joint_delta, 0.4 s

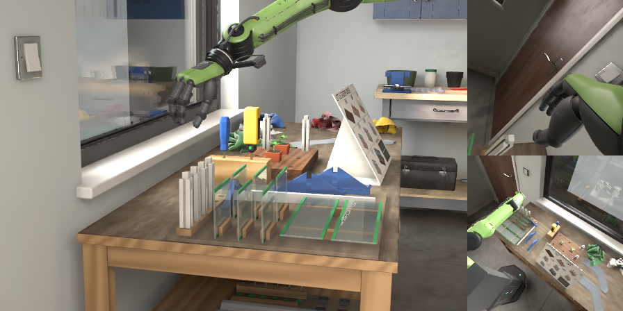R joints -45 89 44 17 109, 338 -817 259, 16 -21 -96, 81 -53 25, 34, tips 15 22 125, 24 71 126, 6 71 125, -10 41 66. Torso joints 829. Base. Camera 1666 -452 451, -96 -19 -19, -20 98 0

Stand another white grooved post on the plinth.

R468529524473372500t500501500i500500500m500499500r500500500 B500500500
